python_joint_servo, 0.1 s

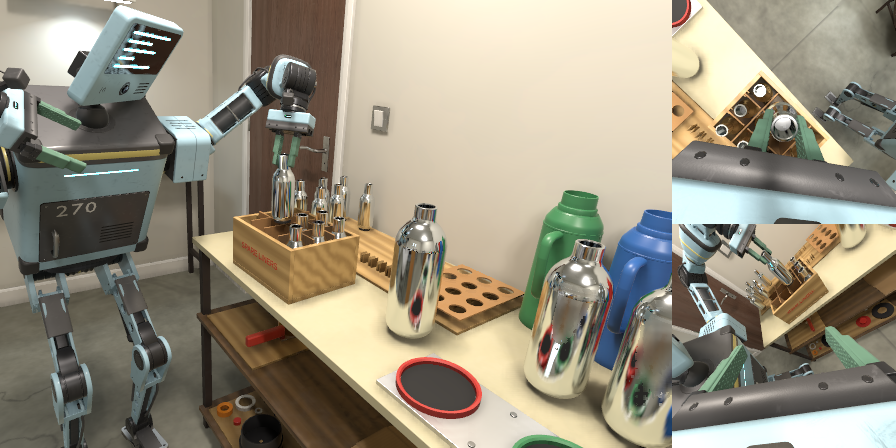R joints 149 58 -88 107 -27 62 -10, 438 -123 392, -6 88 -48, 84 -22 -50, 110. L joints 17 130 29 98 142 -76 -39, 481 326 335, 16 -31 -94, -89 -46 0, 30. Torso joints 336. Base. Camera 1337 -351 542, -66 68 -32, 70 71 8
right.servo_j([2.602, 1.010, -1.537, 1.869, -0.478, 1.079, -0.169])
right.gripper.move(0.110)
left.servo_j([0.296, 2.271, 0.506, 1.715, 2.479, -1.333, -0.688])
left.gripper.move(0.030)
torso.move(0.336)
base.move(0.000, 0.000, 0.000)

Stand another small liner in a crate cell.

right.servo_j([2.601, 1.011, -1.537, 1.869, -0.478, 1.079, -0.170])
left.servo_j([0.285, 2.266, 0.500, 1.734, 2.469, -1.304, -0.679])
left.gripper.move(0.020)
